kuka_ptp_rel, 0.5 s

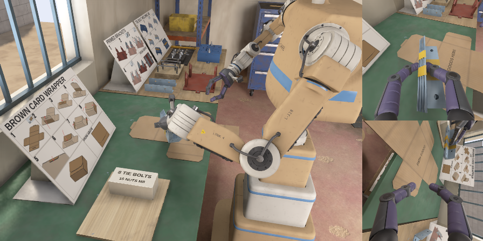R joints 12 66 -59 129 -4 -18 58, 330 -165 99, 54 66 -52, 48 26 84, 28, tips 0 -22 146, 0 22 147. L joints 28 30 -19 94 -67 -15 130, 461 136 113, 37 -73 -58, -89 -46 0, 7, tips 0 11 145, 0 -13 146. Torso joints 537. Base. Camera 259 987 664, 15 -84 -52, -98 -19 2

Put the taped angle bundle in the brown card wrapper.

R: PTP_REL {A1 -1.57, A2 9.94, A3 0.31, A4 0.27, A5 2.26, A6 10.74, A7 -17.83}
R: GRIP(28.1)
L: PTP_REL {A1 13.39, A2 -13.32, A3 -12.73, A4 -19.03, A5 -3.40, A6 3.63, A7 -11.65}
L: GRIP(0.0)
SET_torso({t1 -1.0})
